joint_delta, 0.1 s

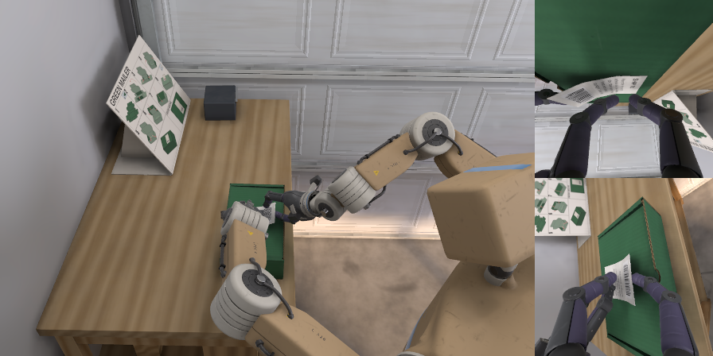R joints 124 -10 -115 84 -68 -17 -12, 563 -29 935, 76 -2 -65, -62 -30 -72, 20, tips 0 -19 146, 0 18 146. L joints 115 13 -118 75 -27 7 28, 617 24 924, 52 -53 -67, 72 70 0, 14, tips 0 16 146, 0 -15 147. Torso joints 365. Base. Camera 3 631 1825, 49 -56 -67, -75 -66 1

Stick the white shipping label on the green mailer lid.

R500500500500500500500499t500500500i500500501 L486501497501509490493500t500500500i500500499 B500500500
